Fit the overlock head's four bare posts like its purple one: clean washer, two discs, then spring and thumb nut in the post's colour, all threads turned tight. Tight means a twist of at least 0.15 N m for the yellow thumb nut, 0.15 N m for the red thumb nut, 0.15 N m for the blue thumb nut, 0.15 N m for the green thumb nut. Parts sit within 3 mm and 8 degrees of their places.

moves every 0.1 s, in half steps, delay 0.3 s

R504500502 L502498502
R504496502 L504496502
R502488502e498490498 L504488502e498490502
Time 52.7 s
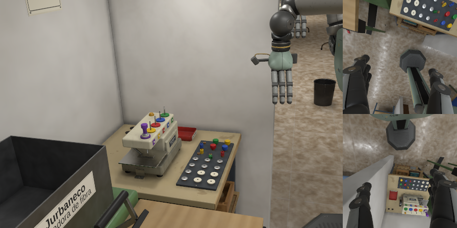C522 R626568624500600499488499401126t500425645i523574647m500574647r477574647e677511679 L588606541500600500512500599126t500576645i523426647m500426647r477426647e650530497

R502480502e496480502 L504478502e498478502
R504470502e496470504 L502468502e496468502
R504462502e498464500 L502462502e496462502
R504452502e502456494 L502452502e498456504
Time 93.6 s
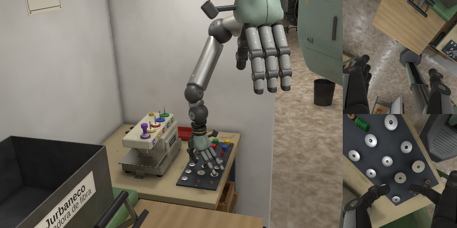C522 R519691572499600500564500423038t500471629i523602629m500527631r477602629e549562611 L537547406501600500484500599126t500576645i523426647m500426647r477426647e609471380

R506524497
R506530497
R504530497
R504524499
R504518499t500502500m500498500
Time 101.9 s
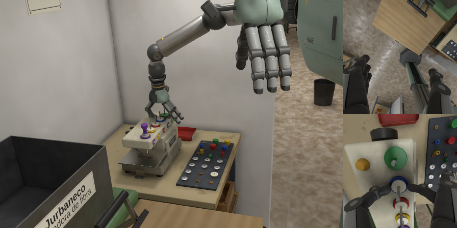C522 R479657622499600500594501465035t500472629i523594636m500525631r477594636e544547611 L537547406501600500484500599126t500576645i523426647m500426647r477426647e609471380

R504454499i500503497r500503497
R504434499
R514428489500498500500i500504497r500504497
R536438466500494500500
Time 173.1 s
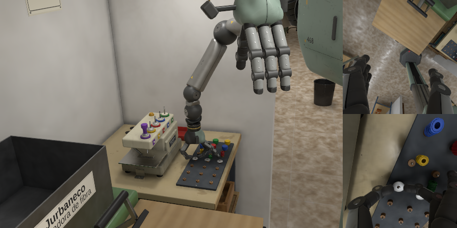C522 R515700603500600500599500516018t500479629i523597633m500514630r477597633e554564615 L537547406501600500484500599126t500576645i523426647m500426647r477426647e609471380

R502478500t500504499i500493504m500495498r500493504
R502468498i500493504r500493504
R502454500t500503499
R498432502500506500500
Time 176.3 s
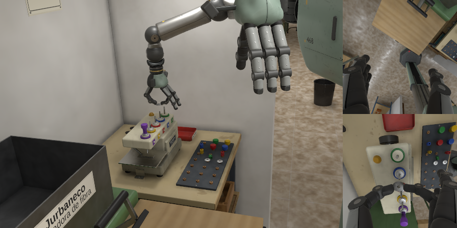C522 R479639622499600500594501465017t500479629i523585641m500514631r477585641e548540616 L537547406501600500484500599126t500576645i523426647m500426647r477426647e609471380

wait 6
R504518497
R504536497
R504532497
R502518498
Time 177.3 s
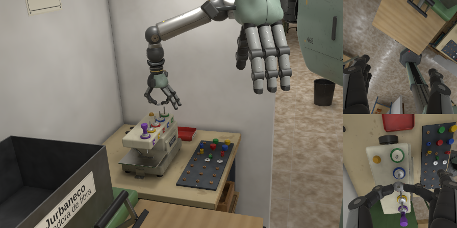C522 R479641622499600500594501465017t500479629i523585641m500514631r477585641e548541615 L537547406501600500484500599126t500576645i523426647m500426647r477426647e609471380

R502510498
R504508499
R504510499
R504514497
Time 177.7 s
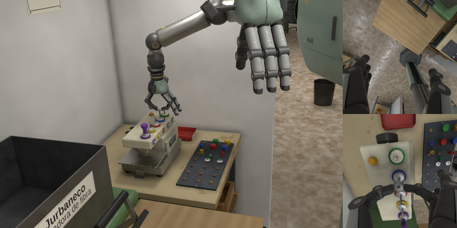C522 R479647622499600500594500465017t500479629i523585641m500514631r477585641e547543614 L537547406501600500484500599126t500576645i523426647m500426647r477426647e609471380

R504516497
R502516500
R502516500
R504516497t500502499i500501500m500497499r500501500
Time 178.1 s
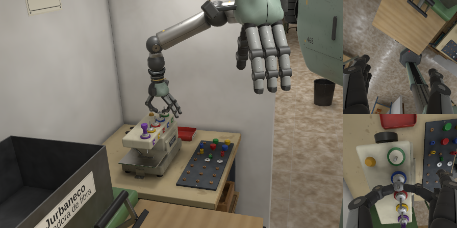C522 R480650622499600500594500465017t500479629i523585641m500514631r477585641e546545613 L537547406501600500484500599126t500576645i523426647m500426647r477426647e609471380

R504510497t500501500m500499500
R502506498t500499500i500499500m500501500r500499500
R502504498i500499500r500499500
Rt500498500m500502500
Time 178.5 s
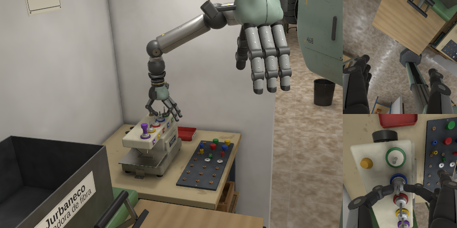C522 R480654622499600500594500465017t500479629i523587641m500515631r477586641e545547612 L537547406501600500484500599126t500576645i523426647m500426647r477426647e609471380

R504498499t500496500i500508496m500506500r500508496
Rt500494500i500510494m500508500r500512492
Rt500496500i500512492r500513491
Rt500499500i500510492r500510493
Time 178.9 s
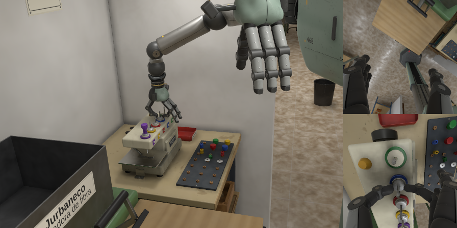C522 R479655622499600500594501465021t500478629i523587640m500517631r477587640e545548612 L537547406501600500484500599126t500576645i523426647m500426647r477426647e609471380

Rr500507495
R504492497i500505496r500504497
R504476497
R502458500
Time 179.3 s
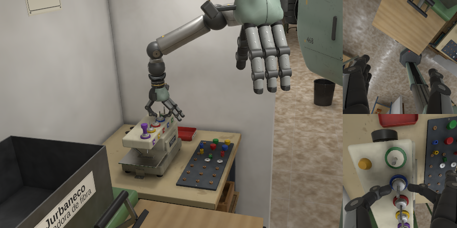C522 R479655622499600500594501465031t500475629i523600632m500523631r477601631e545548612 L537547406501600500484500599126t500576645i523426647m500426647r477426647e609471380

R504436499
R520430490500502500500
R554448475500508500500
R581480464500516500500
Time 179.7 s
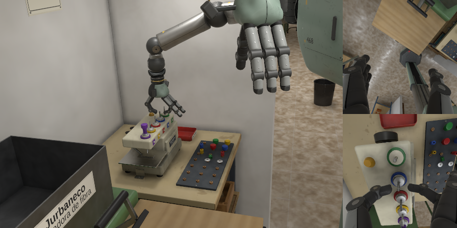C522 R479646622499600500594501465030t500475629i523602629m500523631r477602630e547544614 L537547406501600500484500599126t500576645i523426647m500426647r477426647e609471380

R590514460500518498500
R588542458500516498500
R580562460500516500500
R572570463500518500500
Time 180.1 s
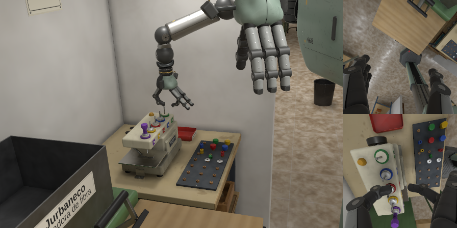C522 R494642615499600500590501456030t500475629i523602630m500523631r477602630e561540625 L537547406501600500484500599126t500576645i523426647m500426647r477426647e609471380

R567574467498518500500
R567578469498516500500e504516501
R569578468498516500500
R565578467498518500500
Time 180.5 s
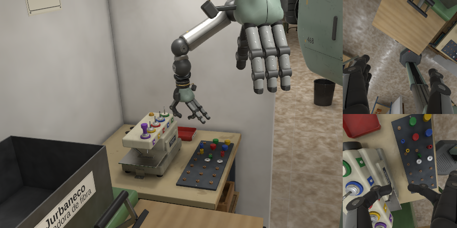C522 R510657607499600500583501445030t500475629i523602630m500523631r477602630e568544629 L537547406501600500484500599126t500576645i523426647m500426647r477426647e608471380

R562580472500518500500
R554580475500516500500
R535570483500516500500
R520558490500516500500
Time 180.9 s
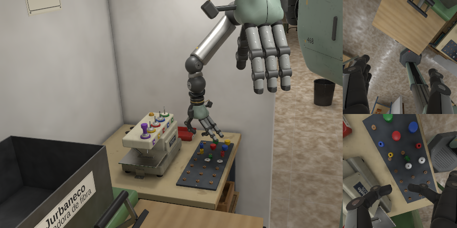C522 R524675601500600500575500434030t500475629i523602630m500523631r477602630e567549628 L537547406501600500484500599126t500576645i523426647m500426647r477426647e609471380

R509540494500516500500
R504524497500514502500
R502512498498508502500
R502506500
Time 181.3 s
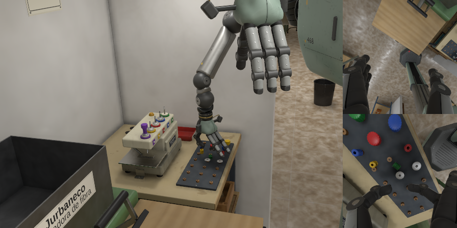C522 R529688598500600500567500425030t500475629i523602630m500523631r477602630e564556625 L537547406501600500484500599126t500576645i523426647m500426647r477426647e608471380

R502502500500500500500
hold
hold
hold
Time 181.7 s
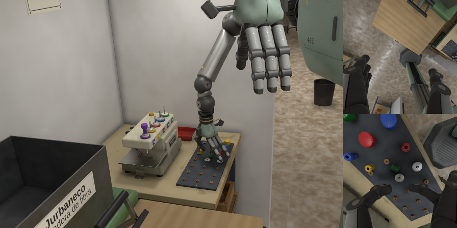C522 R529690598499600500564500423030t500475629i523602630m500523631r477602630e564558624 L537547406501600500484500599126t500576645i523426647m500426647r477426647e609471380

hold
R500498500
hold
R500498498
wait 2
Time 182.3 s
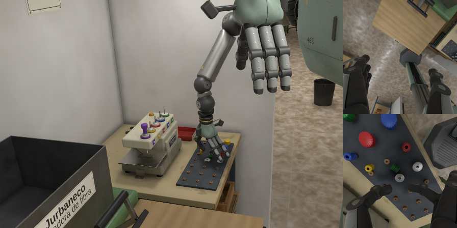C522 R528690598500600500564500423030t500475629i523602630m500523631r477602630e564558624 L537547406501600500484500599126t500576645i523426647m500426647r477426647e608471380

R502498500
R502504500
R504516499
R506526497
R506528497
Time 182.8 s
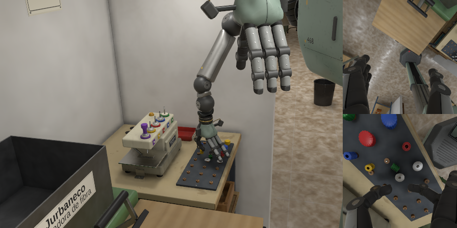C522 R528691598500600500564500423030t500475629i523602630m500523631r477602630e564558624 L537547406501600500484500599126t500576645i523426647m500426647r477426647e608471380

R504526499
R504522499
R504516499t500503500m500497500
R502510498t500505500m500495500
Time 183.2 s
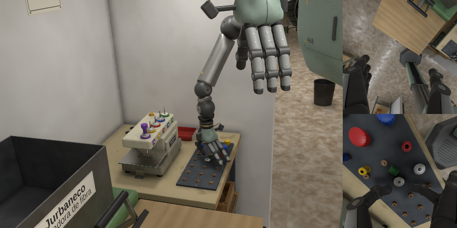C522 R528697598500600500564500423030t500475629i523602630m500523631r477602630e562562622 L537547406501600500484500599126t500576645i523426647m500426647r477426647e608471380

R502504500m500495500
R502500500t500504500m500495500
Rt500503500m500495500
Rt500503500m500495500
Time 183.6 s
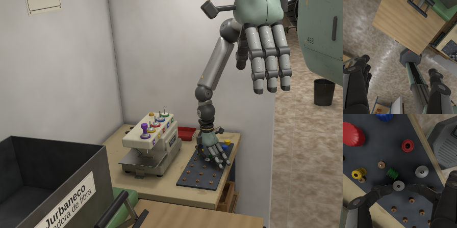C522 R529700598500600500564500423023t500478629i523602630m500520631r477602630e561564620 L537547406501600500484500599126t500576645i523426647m500426647r477426647e609471380

Rt500503500m500495500
Rt500500499m500498499
R502500500t500502498i500498501m500495497r500498501
Rt500504496i500495505m500492495r500495505
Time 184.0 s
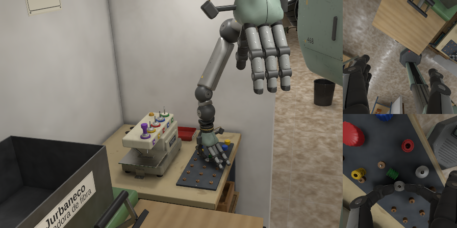C522 R529700598500600500564500423018t500480630i523602630m500516631r477602630e561564620 L537547406501600500484500599126t500576645i523426647m500426647r477426647e609471380

Ri500494505r500494505
Rt500506497i500494505m500491496r500494505
Rt500505498i500494505m500492497r500494505
R502496500i500493505m500493497r500493505
